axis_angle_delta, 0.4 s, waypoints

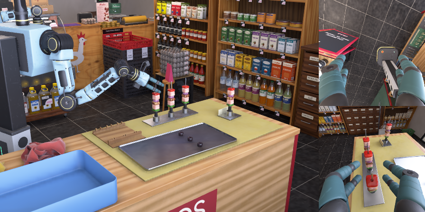R 375 -576 201, 75 -39 -53, -46 -89 0, 49, tips 19 -33 131, 19 33 131, -19 33 131, -19 -33 131. L 419 342 303, 0 0 -100, 0 -100 0, 112, tips 19 66 131, 19 -66 131, -19 -66 131, -19 66 131. Base. Camera -1122 -1576 751, 79 52 -34, 55 -84 0

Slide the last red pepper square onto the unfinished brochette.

right position: -3.7 -2.5 6.8; rotation: -0.61 0.79 0.01 0.4; gripper: 4.9; thumb: 0.0 0.0 0.0; index: 0.0 0.0 0.0; middle: 0.0 -0.1 -0.1; ring: 0.0 0.0 -0.1
left rotation: 0.29 -0.73 -0.62 0.1
base: 0.0 0.0 0.0
